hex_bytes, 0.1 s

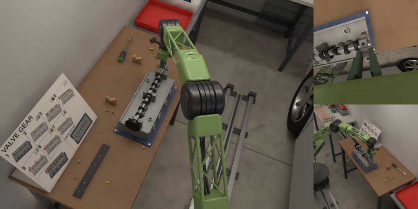R 141 1033 990, 0 100 0, 37 0 93, 17. Base. Camera 1205, 9 81 58, 99 -11 0

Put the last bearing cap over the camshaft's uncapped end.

800801834800800800ECB800800800
